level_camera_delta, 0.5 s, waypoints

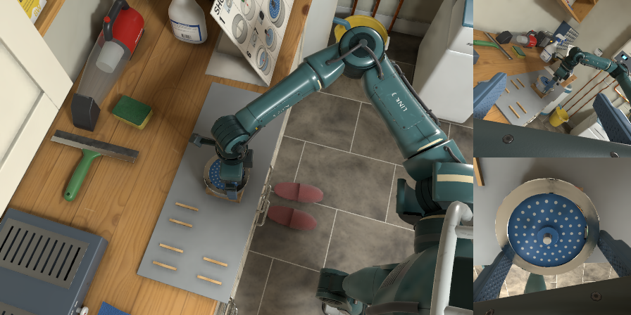R -40 984 398, 1 100 0, 10 0 99, 107. L -92 766 -80, -16 7 98, 89 -42 18, 110. Base. Camera 1064, -3 91 41, 100 4 0

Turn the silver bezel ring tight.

R497501497500524501495 L499500500500500500500
